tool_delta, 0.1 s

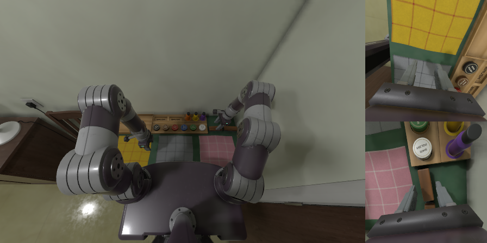R 253 778 454, -26 97 -1, -5 -1 100, 48. L -211 736 283, 1 100 -1, 0 1 100, 45. Base. Head 0 58. Camera 849, 0 85 53, 100 0 0

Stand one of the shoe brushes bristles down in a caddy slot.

R500498499 L500498499 B500500500
